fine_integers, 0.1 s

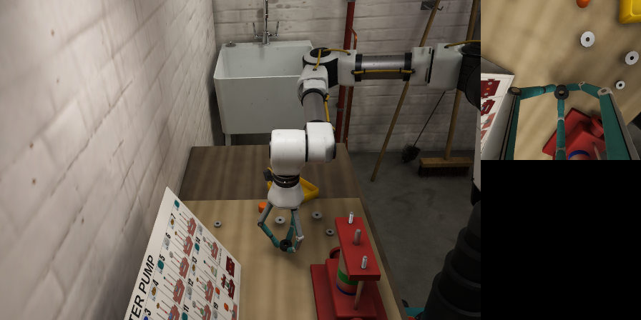R 520 32 58, 0 0 -100, -100 -2 0, 26, tips 0 -18 199, 17 10 199, -18 11 199. Camera 560 731 788, 7 -83 -56, -100 -5 -5
51954,3192,5840,-22454,21933,26,2558,0,-1752,19889,1654,952,19916,-1812,1057,19914

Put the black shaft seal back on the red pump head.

51276,3845,12038,-22479,21936,44,1077,0,-1014,19683,732,400,19586,-871,467,19646
